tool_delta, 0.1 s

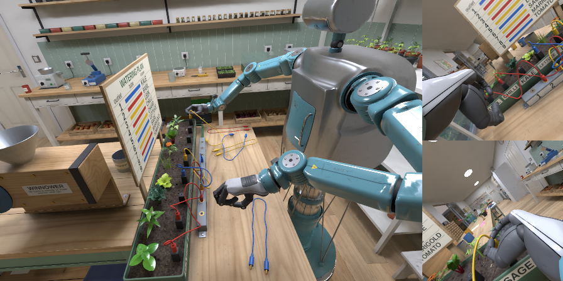R -165 507 1090, -48 11 -87, -88 -2 48, 0, tips 19 37 105, 20 53 108, 7 44 68. L 18 479 388, -36 93 -1, 93 36 3, 12, tips 17 -28 106, 18 -66 108, 7 -43 74. Base. Camera 652, -4 54 84, 100 7 0

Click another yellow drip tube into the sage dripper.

R498500500500500500500t501516491i502485490m500500498 L500500500500500500499t500499500i500500500m500500500 B500500500
